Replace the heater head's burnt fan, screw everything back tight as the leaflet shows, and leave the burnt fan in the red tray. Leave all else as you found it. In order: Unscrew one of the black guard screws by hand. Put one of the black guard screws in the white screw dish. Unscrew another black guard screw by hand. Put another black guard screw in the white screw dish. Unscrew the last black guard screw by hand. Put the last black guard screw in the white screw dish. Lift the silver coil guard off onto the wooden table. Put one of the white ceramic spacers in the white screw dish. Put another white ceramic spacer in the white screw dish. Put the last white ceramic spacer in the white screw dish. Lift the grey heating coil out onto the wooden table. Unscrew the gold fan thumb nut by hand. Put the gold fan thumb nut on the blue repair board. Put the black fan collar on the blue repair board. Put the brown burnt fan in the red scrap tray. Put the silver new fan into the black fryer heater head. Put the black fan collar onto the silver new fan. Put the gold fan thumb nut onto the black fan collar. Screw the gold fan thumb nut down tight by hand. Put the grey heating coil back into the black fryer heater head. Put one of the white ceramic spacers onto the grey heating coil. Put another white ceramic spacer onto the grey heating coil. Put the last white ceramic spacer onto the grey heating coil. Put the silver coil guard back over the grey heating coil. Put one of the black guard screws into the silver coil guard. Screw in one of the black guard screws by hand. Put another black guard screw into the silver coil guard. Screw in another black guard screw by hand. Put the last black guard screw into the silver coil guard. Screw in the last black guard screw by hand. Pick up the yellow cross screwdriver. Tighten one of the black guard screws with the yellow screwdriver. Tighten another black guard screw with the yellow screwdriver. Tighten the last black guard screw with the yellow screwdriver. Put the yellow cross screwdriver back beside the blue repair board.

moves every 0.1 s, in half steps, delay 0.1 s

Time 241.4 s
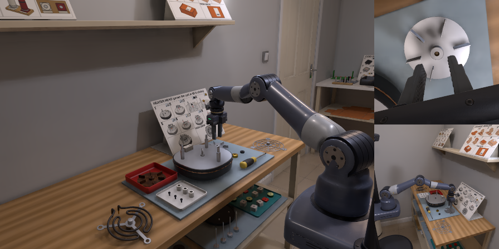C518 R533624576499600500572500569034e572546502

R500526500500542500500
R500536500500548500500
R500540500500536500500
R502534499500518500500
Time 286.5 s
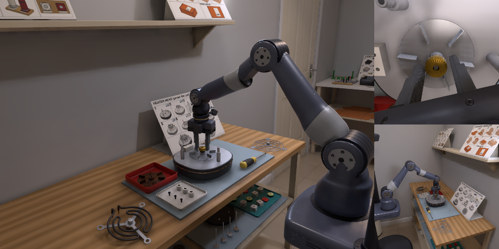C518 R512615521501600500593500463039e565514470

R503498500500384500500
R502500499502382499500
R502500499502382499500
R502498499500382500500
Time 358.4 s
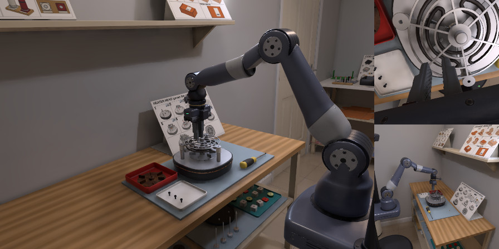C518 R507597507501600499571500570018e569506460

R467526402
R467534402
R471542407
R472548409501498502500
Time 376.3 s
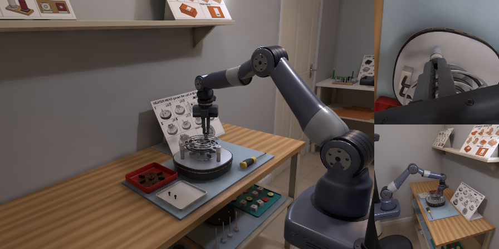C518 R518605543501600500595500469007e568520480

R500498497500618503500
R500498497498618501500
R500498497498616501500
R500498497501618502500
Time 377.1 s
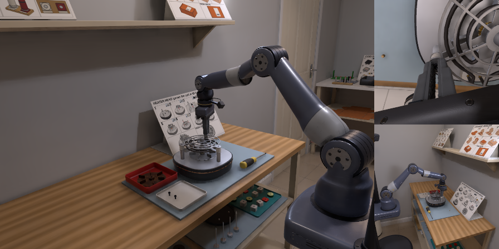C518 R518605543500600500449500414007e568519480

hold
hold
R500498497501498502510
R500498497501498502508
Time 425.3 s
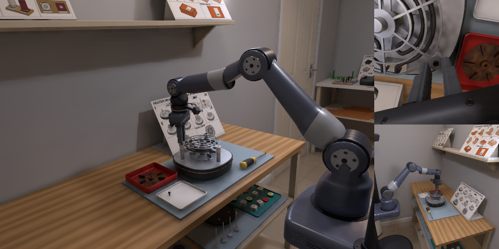C518 R490602515501600500467500406018e556519467

R491484462500442500500
R488494447500422500500
R487508435500406500500
R486518431500398500500
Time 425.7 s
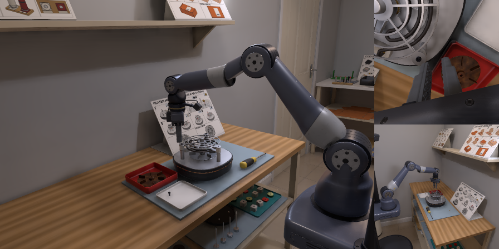C518 R488599507501600500509500400018e556517463

R484526432500394500500
R487532435500394500500
R488536437500392500500
R486538438500392500500
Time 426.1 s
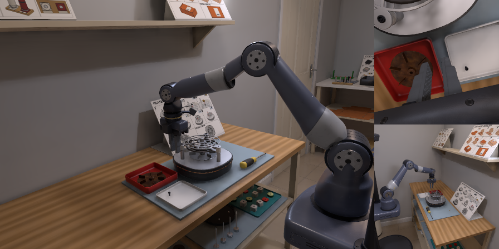C518 R484605492500600500578500437018e555515456

R486542438500392500500
R487542440500394500500
R489540441500398500500
R489534448500408500500
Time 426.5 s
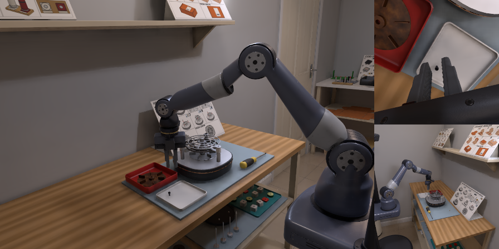C518 R481614478500600500599500514018e551516451

R492528459500426500500
R496518471500448500500
R498512481500466500500
R500504490500484500500
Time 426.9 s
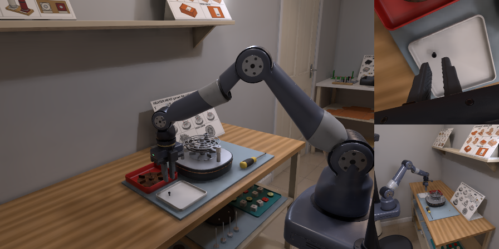C518 R479621469500600500576500565018e548518447

hold
R503498500
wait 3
R504498502
hold
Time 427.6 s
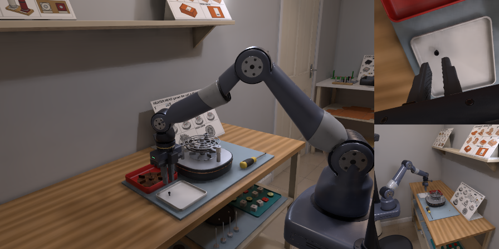C518 R478622468500600500571500571018e547518447

hold
hold
R503506500
R501514502
R501526502
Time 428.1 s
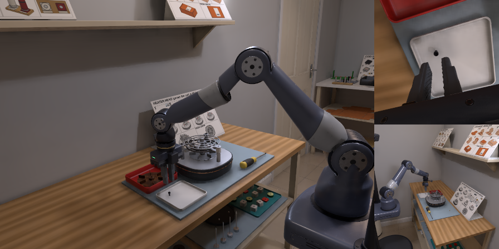C518 R478622468500600500571500571018e547518447

R501534502
R502536499498500501500
R502534499
R503526500
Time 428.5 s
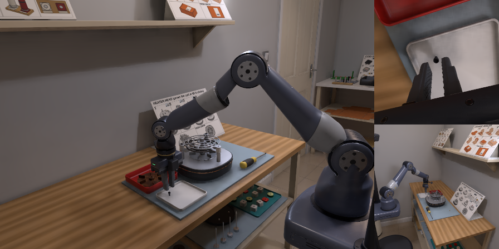C518 R478629468500600500571500571018e544521448

R503516500
R503506500
hold
hold
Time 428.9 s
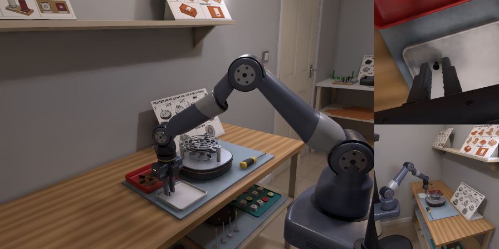C518 R478634468500600500571500571018e543523449

R503496500500500500482
hold
hold
hold
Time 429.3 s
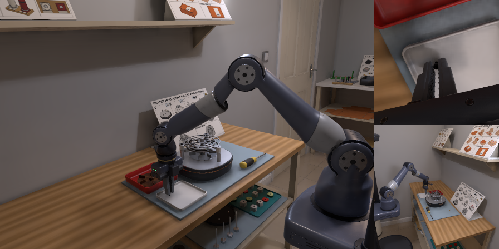C518 R478634468500600500571500571008e543523449

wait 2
R502492499
R503484500500498500500
R505474504500492500500
R510464507500484500500
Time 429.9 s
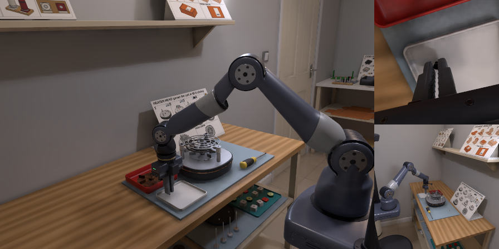C518 R478632468500600500570500571008e543523448

R521454512500468500500
R530448520500450500500
R543446530500428500500
R552446536502412499500
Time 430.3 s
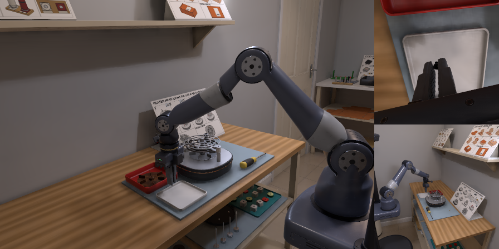C518 R482623471500600500551500586008e549517449

R557448540502404499500
R557450540502400499500
R557450542502398499500
R558448544502396499500
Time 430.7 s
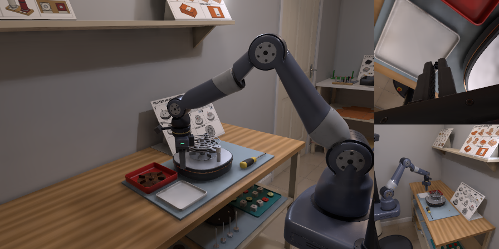C518 R493612479500600500483500599008e560509450

R560452543502396499500
R562456543502396499500
R564466545502396499500
R566474548502396499500
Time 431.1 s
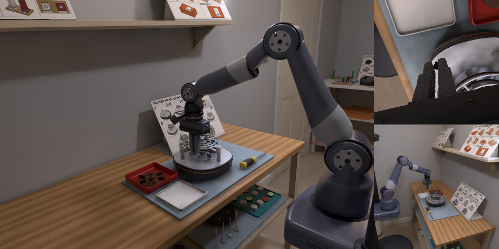C518 R506601489500600500418500558008e570502451

R566484548500398497500
R566490548502400499500
R558496541502414499500
R549496536502428499500
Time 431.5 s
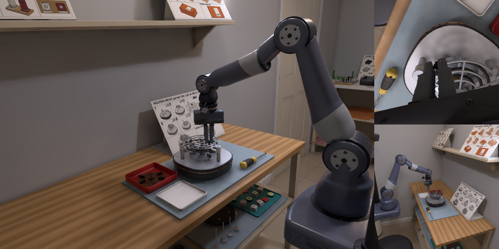C518 R520598499500600500401500484008e579499453

R536498525500448500500
R524498515500468500500
R510498507502484499500
hold
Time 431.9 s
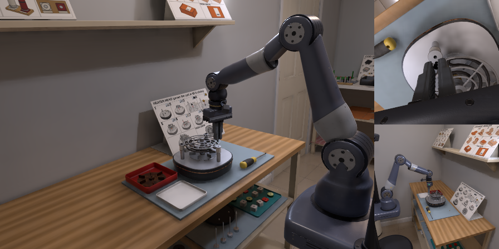C518 R528597505500600500416500446008e582498454

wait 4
R502500499
hold
R502500499
hold
hold
R502500499
R502504499
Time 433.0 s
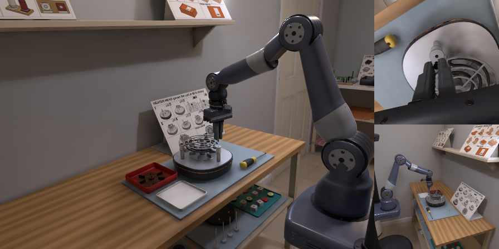C518 R528597505500600501417501444008e582498454

R502506499
R502508499
R502510499
R502510499
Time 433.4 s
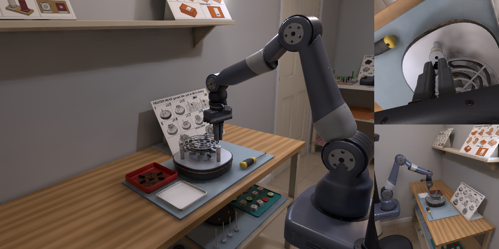C518 R528599505500600500417501444008e582499455

R500508500
R500508500
R503508500
R503510500
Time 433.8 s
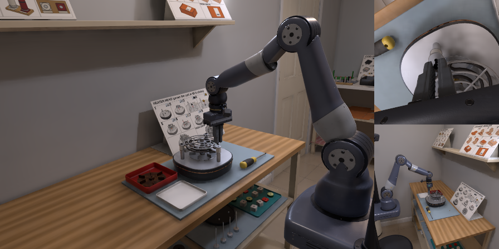C518 R527601505500600501417501444008e581499455

R502510499
R502510499
R502508499
R503508500
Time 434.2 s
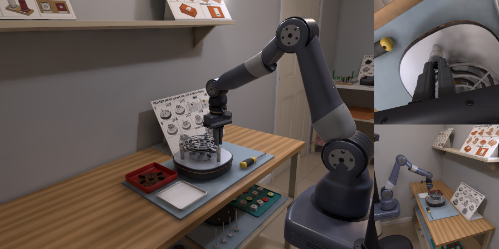C518 R528603505500600501417501445008e580500456

R503508500
R500508500
R502500499
hold
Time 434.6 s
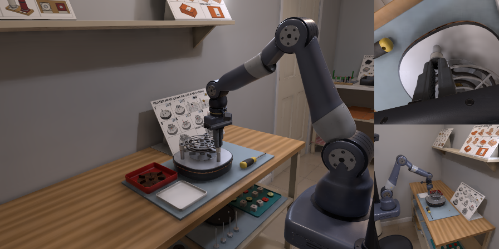C518 R528605505500600501417501445008e580500457

hold
hold
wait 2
R500500500
R500502500498508501500
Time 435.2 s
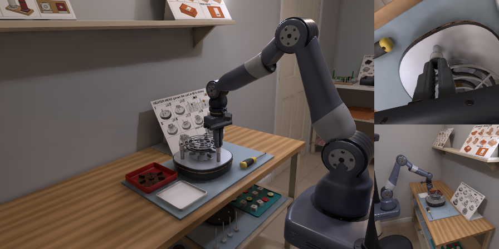C518 R528605505500600501417501445008e580500456

R500502500498550501500
R500502500498594501500
R502502499500614503500
R502502499500618503500
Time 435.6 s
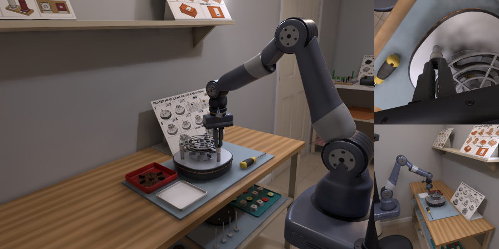C518 R528605505500600500401500488008e580500457

R502502499498618501500
R502502499498620501500
R502502499498620501500
R502502499498618501500
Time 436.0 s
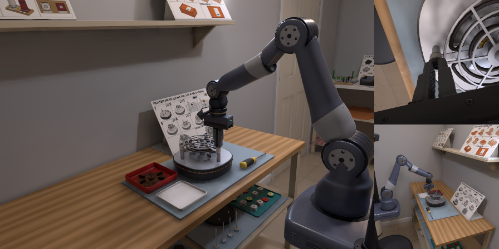C518 R528605505500600500429500570008e580500456

R502502499498620501500
R502502499498620501500
R502502499498618501500
R502502499498618501500
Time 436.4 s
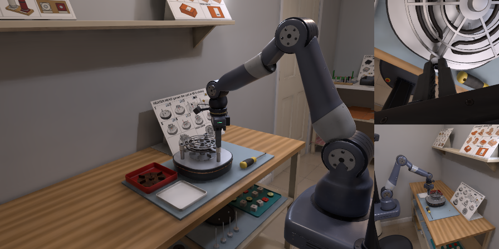C518 R528605505500600500511500599008e580500457

R502502499498618501500
R502502499498620501500
R500502497498618501500
R500502497498618501500
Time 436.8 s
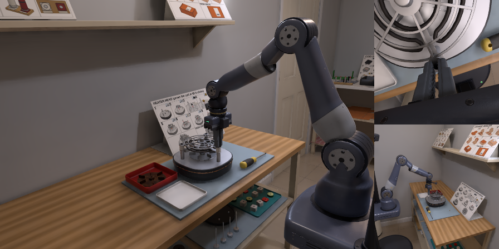C518 R528605505500600500584500555008e580500457

R500502497500620503500
R500502497500620503500
R500502497498618501500
R499502498498618501500
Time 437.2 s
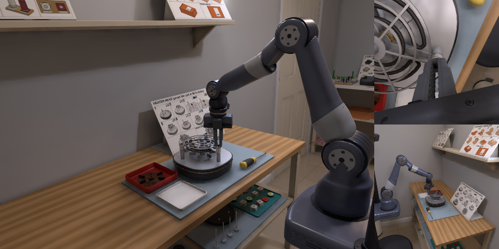C518 R528605505500600500595500468008e580500456

R499502498500618503500
R500502500500620503500
R500502500500620503500
R500502500498620501500
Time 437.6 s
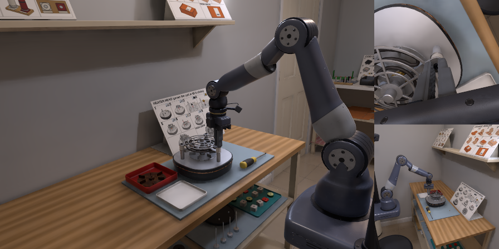C518 R528605505500600500535500406008e580500457

R500502500498620501500
R500502500500612503500
R500498500501570502500
R500494500
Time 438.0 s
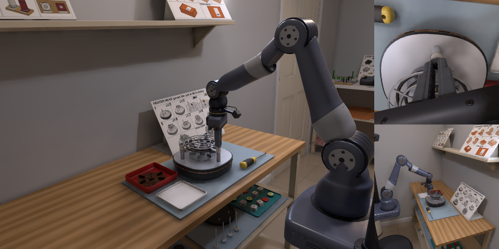C518 R528605505500600500455500411008e580500457

R500492500500504500500
hold
hold
R502498499
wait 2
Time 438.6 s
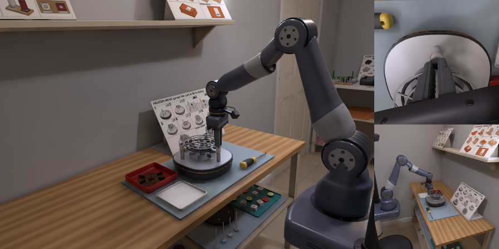C518 R528605505501600500451500413008e580500457

hold
hold
hold
hold
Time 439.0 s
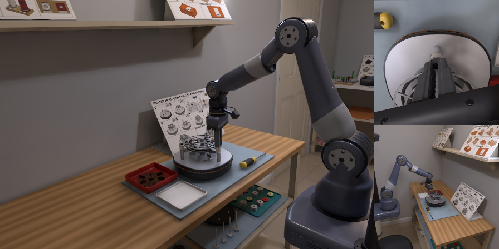C518 R528605505500600500451500413008e580500457

hold
R502498499500500500510
R502498499500500500508
hold
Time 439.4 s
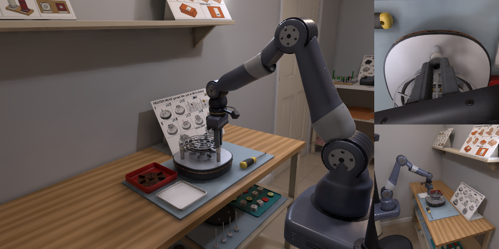C518 R528605505500600500451500413018e580500457

hold
R503500500500490500500
R500498500500446500500
R500494500500404500500
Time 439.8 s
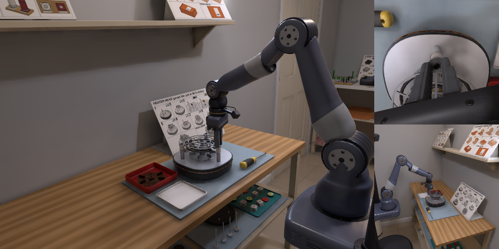C518 R528605505500600500459500409016e580500457

R502496499500386500500
R502498499500384500500
R502500499500382500500
R503500500502382499500
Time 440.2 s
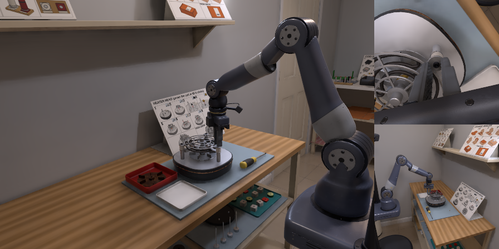C518 R527604505500600500542500409016e580500456

R503500500502382499500
R502500499500382500500
R502500499500382500500
R503500500502384499500
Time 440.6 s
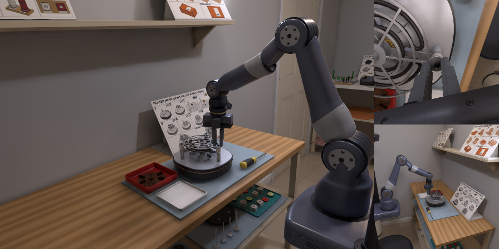C518 R528604505500600500597500476016e580500456

R503498500502382499500
R502498499499384498500
R502500499499382498500
R500500500502382499500
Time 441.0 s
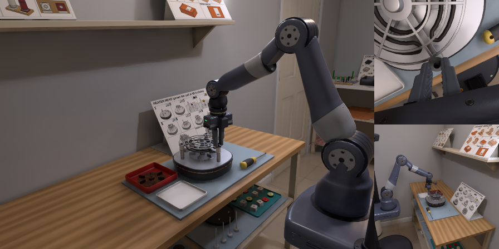C518 R528604505500600500579500561016e580500456

R502500499502384499500
R502500499500382500500
R503500500500382500500
R503500500502384499500
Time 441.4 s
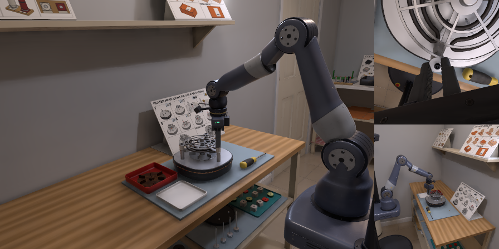C518 R528605505500600500502500600016e580500457

R502500499502382499500
R500498500500384500500
R501498502500382500500
R503500500502382499500
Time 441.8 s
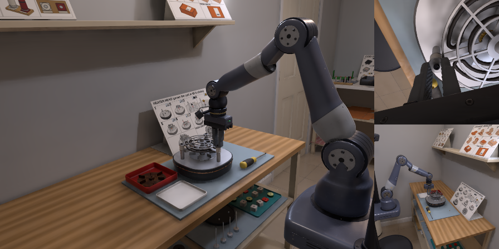C518 R527605505500600500424500565016e580500457

R502500499502382499500
R502500499500382500500
R502500499500382500500
R502500499502394499484
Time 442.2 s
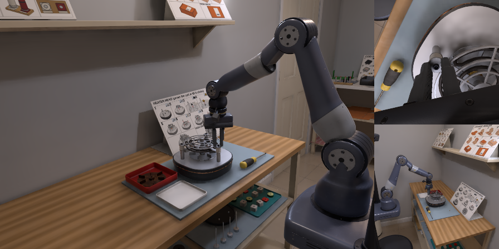C518 R528605505500600500402500481016e580500457

R502498499502436499500
hold
R500498500
R500498500498512501500
